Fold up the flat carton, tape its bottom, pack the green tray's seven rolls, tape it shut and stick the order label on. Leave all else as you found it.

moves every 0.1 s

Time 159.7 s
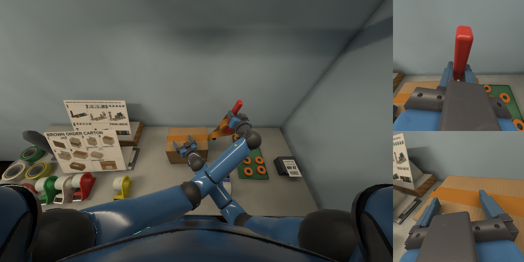C552 R479672368457529585589500545094e550652253 L551623378490530595595532500026e496632278 E500552

hold
hold
L489498501500499498500
L478496502501499495500
L473495503501499494500
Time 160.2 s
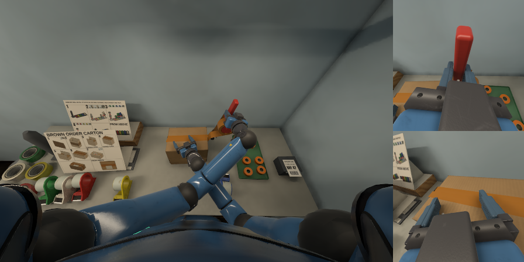C552 R479672368456529585589500545094e550652253 L545622378491530595596527501026e493634278 E500552

L472495502500498494500
L473496502500498494500
L474497503501498495500
L477499502501499495500
L480503502500499495500
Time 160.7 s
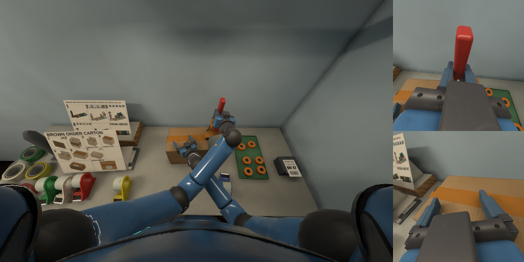C552 R479672368457529585589500545094e550652253 L531620378492531595599517503026e484639276 E500552

L481506501500499494500
L480507501500499493500
L474504501501500491500
L469504500500500490500
L478504501500500493500
